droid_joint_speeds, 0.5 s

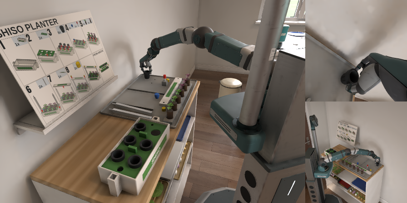R joints -23 69 42 31 -17, 784 318 916, 11 -14 -98, 80 59 0, 29, tips 15 16 125, 15 77 126, 6 43 74. Torso joints 649. Base. Camera -497 587 1438, 84 -20 -51, -25 -97 -4

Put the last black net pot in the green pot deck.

[0.00, 0.00, 0.00, 0.00, 0.00, 0.88, 0.002, 0.019, -0.003, 0.002, -0.020, -0.004, 0.000, 0.000, -0.009, 0.000, 0.000, 0.000, 0.000]
